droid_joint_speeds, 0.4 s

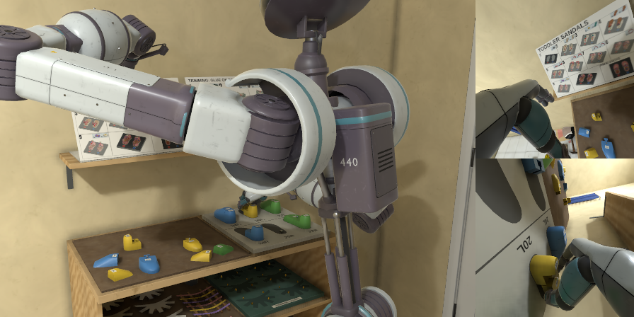R joints 18 38 13 81 75 -56 -110, 702 -601 56, 68 -27 -68, 38 93 1, 26, tips 23 25 153, 23 87 154, 9 56 79. L joints 119 41 -88 113 74 -86 73, 648 67 520, 0 0 -100, -100 0 0, 119, tips 22 14 152, 30 -130 154, 6 -130 154. Torso joints 557. Camera -485 877 688, 63 -75 -22, -77 -64 0

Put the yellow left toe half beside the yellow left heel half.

[0.00, -0.01, -0.01, -0.05, 0.03, 0.01, -0.07, 0.91, 0.000, 0.000, 0.000, 0.000, 0.000, 0.000, 0.000, 0.000, 0.000, 0.00, 0.00, 0.00, 0.00, 0.00, 0.00, 0.00, 0.00, 0.000, 0.000, 0.000, 0.000, 0.000, 0.000, 0.000, 0.000, 0.000, 0.000]
